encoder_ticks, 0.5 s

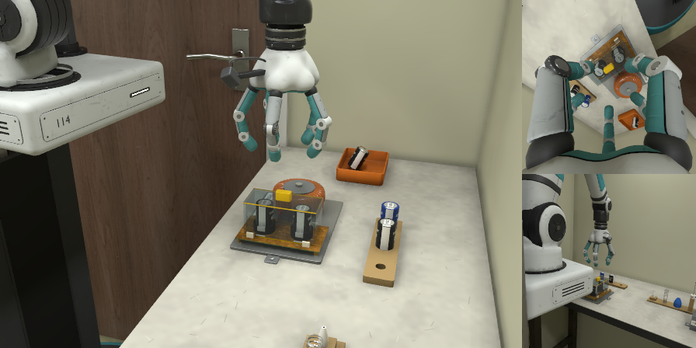R joints -17 12 126 0 42 -80, 453 122 181, 1 0 -100, -14 99 0, 77, tips 0 -47 146, 47 -15 146, 27 37 147, -27 37 147, -49 -16 146. Torso joints 703. Base. Camera 759 -589 473, -40 82 -41, 90 44 0
1851,2181,3487,2044,2520,1134,77,0,-47,146,47,-15,146,27,37,147,-27,37,147,-49,-16,146,703,0,0,2048

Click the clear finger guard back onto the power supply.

1851,2154,3478,2044,2559,1133,90,0,-53,146,51,-17,146,31,43,147,-31,43,147,-52,-16,146,703,0,0,2048
